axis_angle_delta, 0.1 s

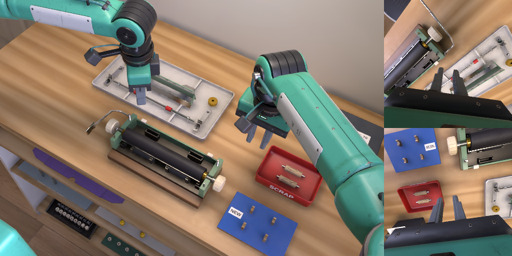R 603 -288 115, -1 0 -100, -1 100 0, 22. L 570 -3 112, 0 -1 -100, 78 62 -1, 22. Base. Camera 102 -382 812, 52 27 -81, 51 -86 5

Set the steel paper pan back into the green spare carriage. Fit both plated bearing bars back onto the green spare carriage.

right position: 2.1 4.6 -0.4; rotation: 0.36 0.01 0.93 0.3
left position: 3.1 4.5 -0.3; rotation: 0.00 0.00 1.00 15.0
base: 0.0 0.0 0.0
